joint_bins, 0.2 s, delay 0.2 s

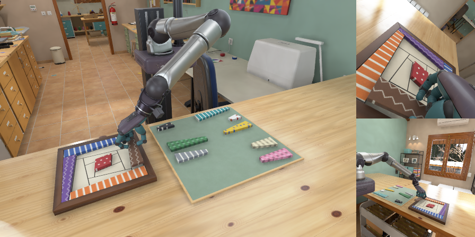R joints -21 81 -62 95 54 30 44, 501 -281 52, 0 0 -100, -5 -100 0, 17, tips 17 24 107, 17 68 108, 6 45 63, -10 42 56, -22 42 51. Torso joints 872. Base. Camera 1135 -361 536, -79 33 -51, 40 92 -3

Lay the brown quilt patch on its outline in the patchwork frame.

128 128 128 128 128 128 128 5 128 128 128 128 128 128 128 128 128 128 128 128 128 128 128 128 128 128 128
